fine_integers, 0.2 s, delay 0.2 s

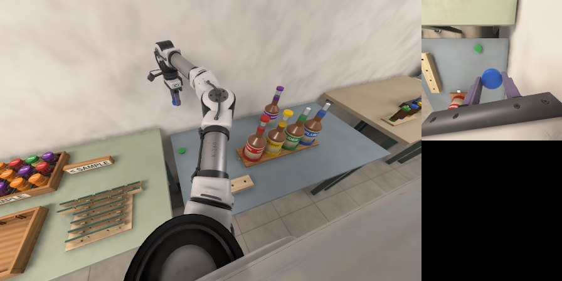R 901 -77 1053, 0 0 -100, 98 20 0, 42. Base. Head -20 48. Camera 244 -27 1452, 63 -23 -74, -34 -94 0
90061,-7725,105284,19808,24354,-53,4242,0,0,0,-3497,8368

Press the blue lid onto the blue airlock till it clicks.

88782,-7651,105985,19813,24378,76,3185,-6,-24,0,-3479,8368
